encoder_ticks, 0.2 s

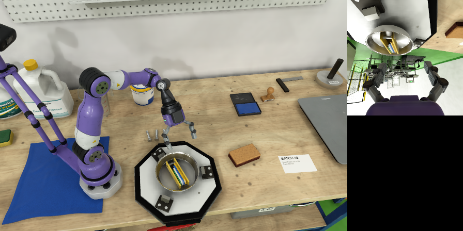R joints 6 16 108 67 48 53, 220 -201 1063, -26 -59 -76, 91 -41 0, 82. Camera -169 -464 1729, 53 41 -74, 61 -79 0
2119,2228,3277,2810,2595,2646,82

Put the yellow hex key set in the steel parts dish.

done
